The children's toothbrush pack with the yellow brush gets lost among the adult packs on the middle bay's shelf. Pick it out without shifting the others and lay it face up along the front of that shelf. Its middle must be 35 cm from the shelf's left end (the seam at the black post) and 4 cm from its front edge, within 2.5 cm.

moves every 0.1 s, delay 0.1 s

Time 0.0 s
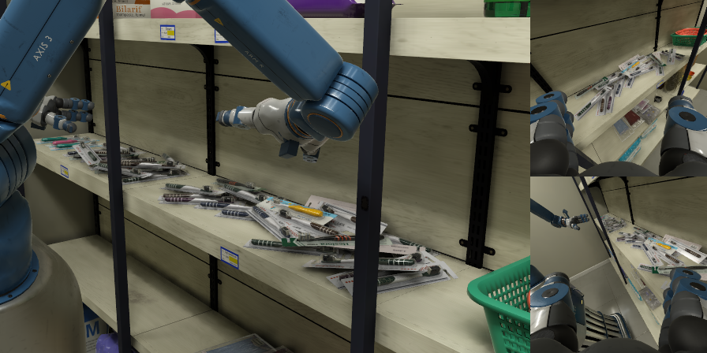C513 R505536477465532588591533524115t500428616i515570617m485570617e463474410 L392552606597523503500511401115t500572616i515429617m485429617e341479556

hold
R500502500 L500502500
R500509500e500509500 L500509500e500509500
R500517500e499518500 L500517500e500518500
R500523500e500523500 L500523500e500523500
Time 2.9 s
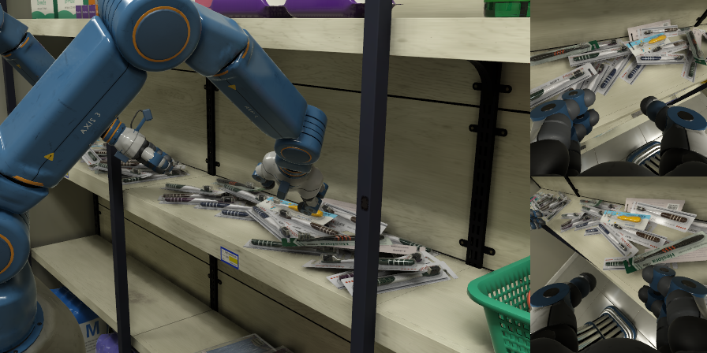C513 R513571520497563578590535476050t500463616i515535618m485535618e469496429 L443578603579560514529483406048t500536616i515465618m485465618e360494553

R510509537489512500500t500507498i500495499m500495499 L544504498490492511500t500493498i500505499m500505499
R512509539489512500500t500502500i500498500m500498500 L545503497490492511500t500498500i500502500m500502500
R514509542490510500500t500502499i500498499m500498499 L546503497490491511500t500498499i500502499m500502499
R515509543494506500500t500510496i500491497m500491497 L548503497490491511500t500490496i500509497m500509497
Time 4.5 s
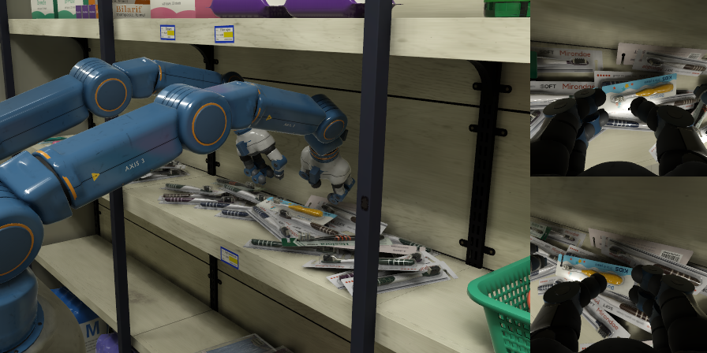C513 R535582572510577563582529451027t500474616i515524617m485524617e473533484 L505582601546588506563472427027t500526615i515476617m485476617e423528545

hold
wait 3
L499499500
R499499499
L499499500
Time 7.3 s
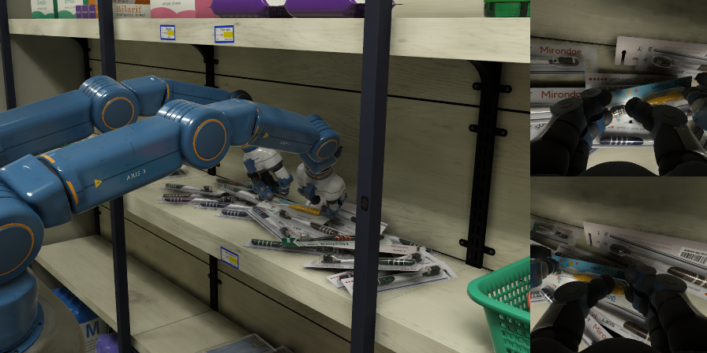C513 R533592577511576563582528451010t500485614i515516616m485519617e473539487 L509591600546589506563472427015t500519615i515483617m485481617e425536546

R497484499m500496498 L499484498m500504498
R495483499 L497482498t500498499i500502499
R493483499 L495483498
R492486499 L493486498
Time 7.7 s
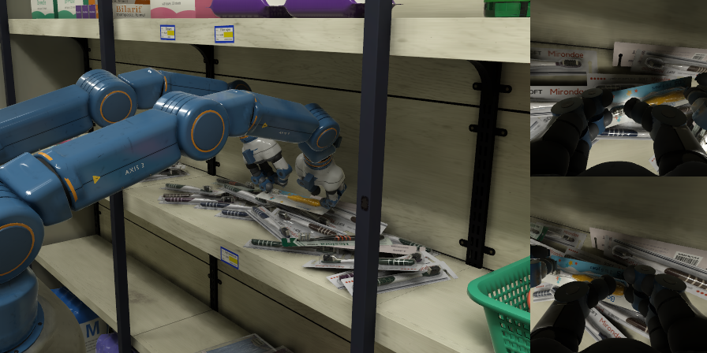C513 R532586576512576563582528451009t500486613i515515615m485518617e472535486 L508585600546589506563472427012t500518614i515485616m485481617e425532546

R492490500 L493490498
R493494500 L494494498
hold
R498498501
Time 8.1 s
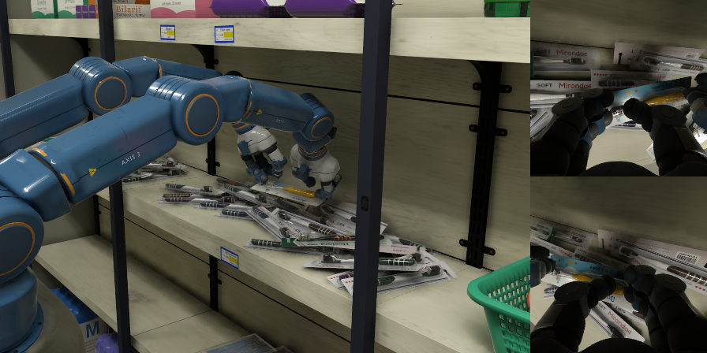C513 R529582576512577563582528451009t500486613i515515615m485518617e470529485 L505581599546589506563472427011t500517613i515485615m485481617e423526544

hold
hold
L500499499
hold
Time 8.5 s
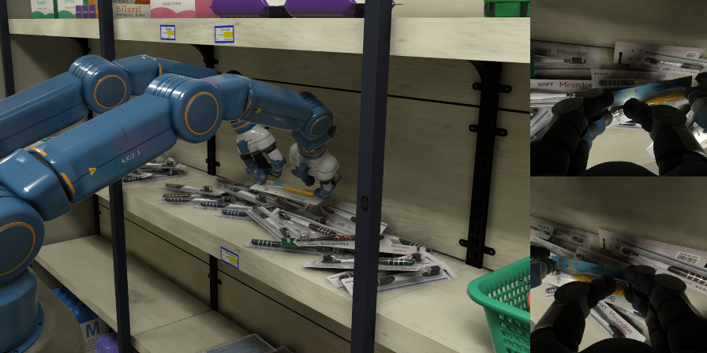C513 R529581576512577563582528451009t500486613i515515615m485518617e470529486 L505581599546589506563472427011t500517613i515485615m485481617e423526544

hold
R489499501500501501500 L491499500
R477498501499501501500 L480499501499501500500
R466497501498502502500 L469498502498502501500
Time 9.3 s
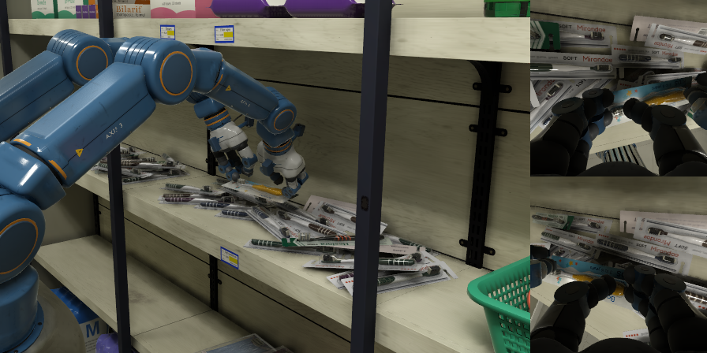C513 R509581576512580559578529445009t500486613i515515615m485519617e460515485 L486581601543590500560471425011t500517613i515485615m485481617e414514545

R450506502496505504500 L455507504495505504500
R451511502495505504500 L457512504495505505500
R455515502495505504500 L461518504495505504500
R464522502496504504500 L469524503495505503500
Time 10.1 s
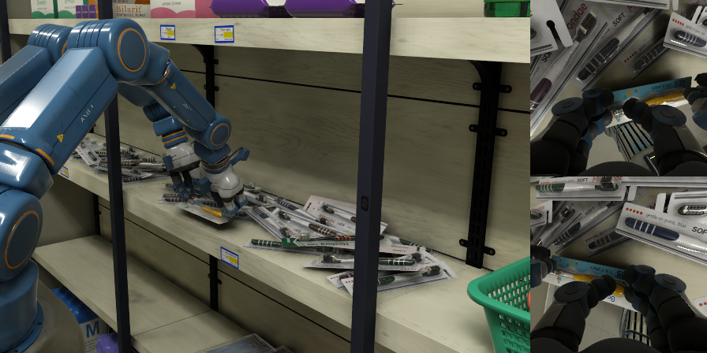C513 R479596577510586550570530434009t500486613i515515615m485519617e442509492 L459597604535593486554468422011t500517613i515485615m485481617e403512553

R499511501 L500511498500500500500
R499506501 L500507498
R499503500 L500504498
Lt500502501i500498501m500503499
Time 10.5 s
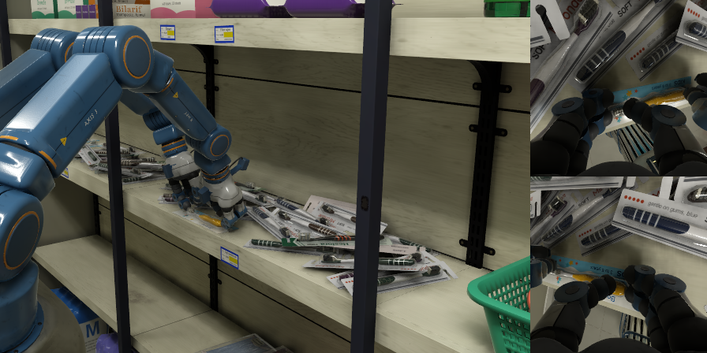C513 R479599577510586550570530435009t500486613i515515615m485519617e443510493 L459600604535593487554468422011t500517613i515485615m485481617e404513554

Lm500502499
L501501499
R499500501
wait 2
Rt500499500i500501500m500497498 Lt500501500i500499500m500501499
Rt500494501i500505501m500501499 L500501499t500505501i500495501m500498500
R500500500t500488502i500510502m500506500 Lt500508501i500491501m500494500
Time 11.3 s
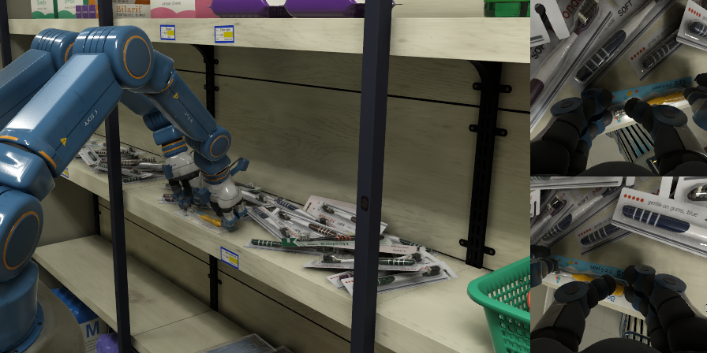C513 R479600577510586550570530435010t500484613i515516615m485519617e443510493 L459600604535593486554468422015t500520614i515483616m485481617e404513554

Rt500488502i500511502m500508501 Lt500508502i500491501m500493501
Rt500491502m500508501 L500501500t500506501m499492501
Rm500505501 Lm500495501
Ri500502500m500502500 Lm500498500
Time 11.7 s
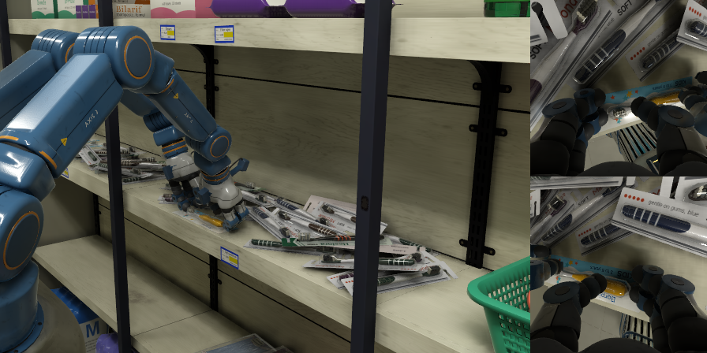C513 R479600577510586550570530435030t500473616i515526617m485526617e443510493 L460601604535593486554468422030t500527616i515475617m485475617e404513554

hold
L499500501m500498500
R501500499 L498500501
R502499498 L498499502
R502497497 L498497502m499498501
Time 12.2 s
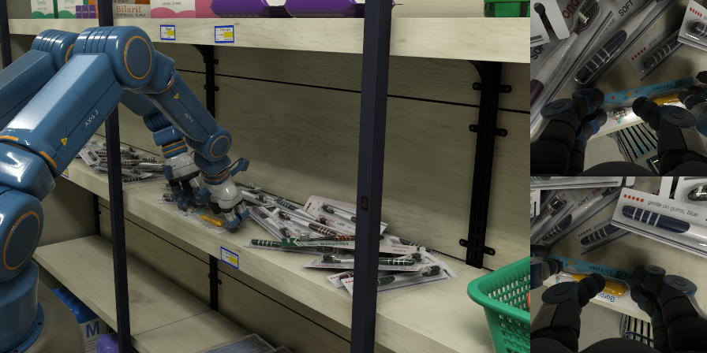C513 R479600577510586550570530435031t500472616i515526617m485526617e443510493 L459601604535593486554468422031t500528616i515474617m485474617e404513554

R501493496 L497493502m500499501
R502488495 L495488503m500500501
R501480491501501499500t500494500i500506500m500506500 L491480503501500499500t500506500i500494500m500495500
R498473486502501498500t500489500i500511500m500511500 L486472502502499498500t500512500i500488500m500489500
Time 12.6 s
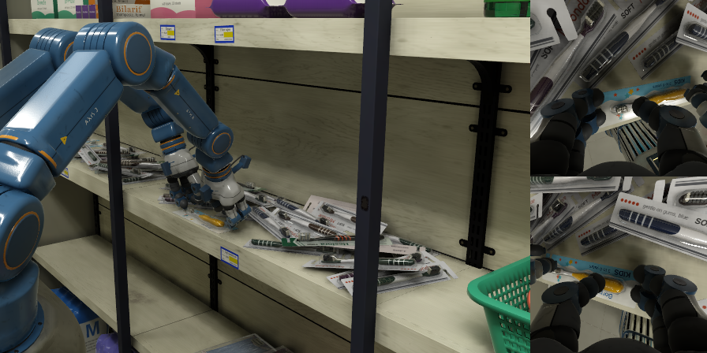C513 R480597576510586550569530435031t500472616i515526617m485526617e444508491 L458598606535593486554468422032t500528616i515474617m485472618e403512554

R493469479502501497500t500484500i500516500m500516500 L477468498502499497500t500516500i500484500m500485499
R487468471503501497500 L468468493502499496500t500512500m500488500
R480471466503501497500 L461471489502498496500
R475476464503501497500 L459476484502498497500m500496500
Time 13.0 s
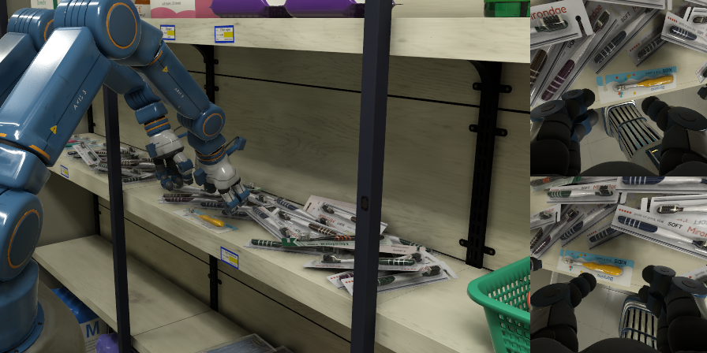C513 R477583565515583554570530435059t500458616i515540617m485540617e437493477 L446584604540591490554468422060t500542616i515460617m485460618e388497549

R473483466502502497500 L461483480502499497500
R473489471502501498500 L464489480502499498500
R476495478 L472494483
R483498485 L481498488500500500500
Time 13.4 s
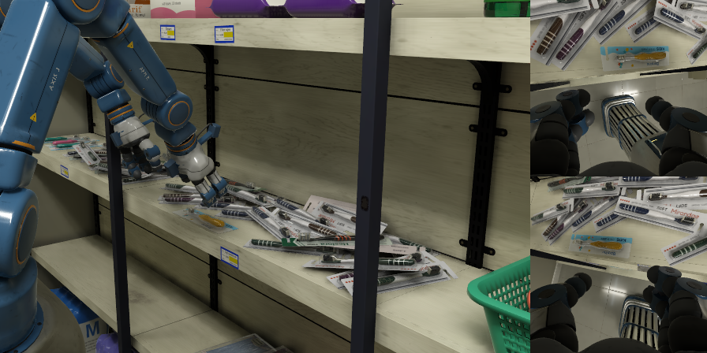C513 R465576551519580557570530435064t500456616i515543617m485543617e430484465 L430577596544590494554468422064t500544616i515457617m485457618e373487542

R491499492 L490500493
R497500497 L496500497
hold
hold
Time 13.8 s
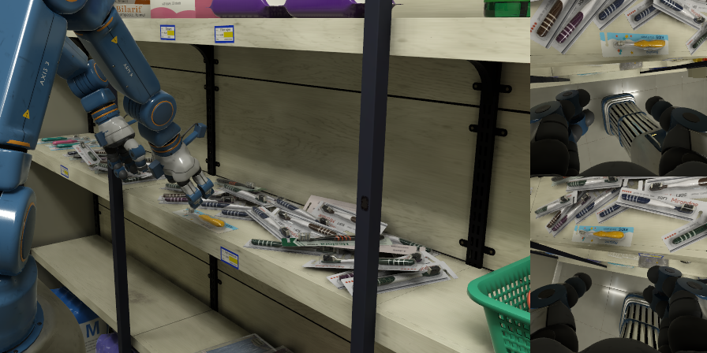C513 R462576548518581556570530435065t500456616i515543617m485543617e428482463 L426577593544590494554468422064t500544616i515457617m485457618e370486540

hold
hold
hold
R500500501
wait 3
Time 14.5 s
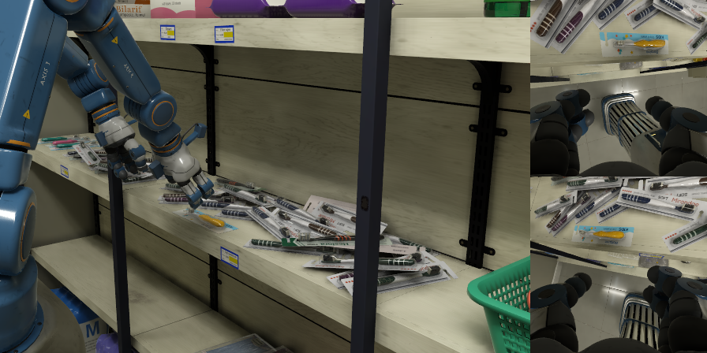C513 R462576548518581556570530435065t500456616i515543617m485543617e428483463 L426577593544590494554468422064t500544616i515457617m485457618e370486540

hold
hold
hold
hold
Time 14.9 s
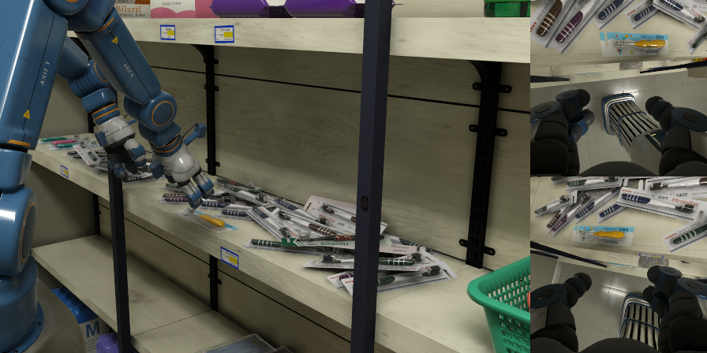C513 R462576548518581556570530435065t500456616i515543617m485543617e428483463 L426577593544590494554468422064t500544616i515457617m485457618e370486540

hold
hold
hold
hold
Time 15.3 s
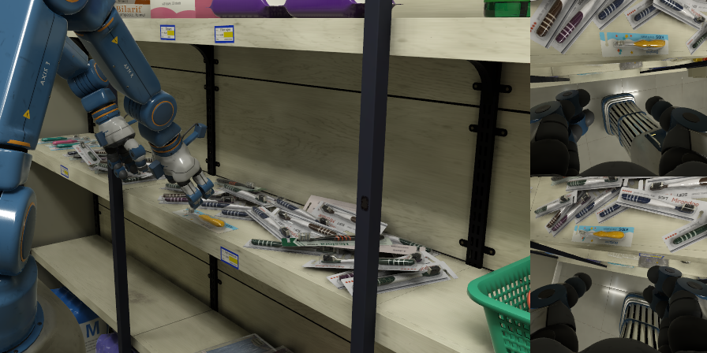C513 R462576548518581556570530435065t500456616i515543617m485543617e428483463 L426577593544590494554468422064t500544616i515457617m485457618e370486540

done
